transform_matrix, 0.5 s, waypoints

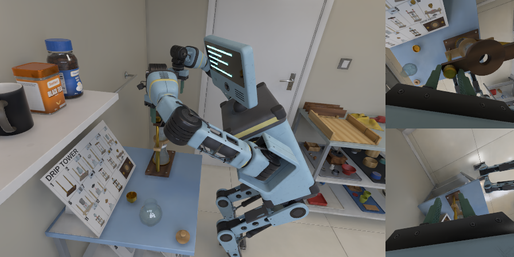R 478 -277 351, 0 -1 -100, -97 22 0, 41. L 521 44 322, 1 0 -100, -52 -85 0, 39. Base. Camera 324 891 754, 4 -88 -48, -99 -8 7
right matrix: -0.224 -0.975 0.001 0.478 -0.975 0.224 -0.006 -0.277 0.006 -0.002 -1.000 0.351; gripper: 0.041
left matrix: 0.854 -0.520 0.011 0.521 -0.520 -0.854 -0.005 0.044 0.012 -0.002 -1.000 0.322; gripper: 0.039
base: 0.000 0.000 0.000

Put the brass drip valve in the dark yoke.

left matrix: 0.857 -0.515 0.012 0.516 -0.515 -0.857 -0.005 0.051 0.013 -0.002 -1.000 0.336; gripper: 0.041
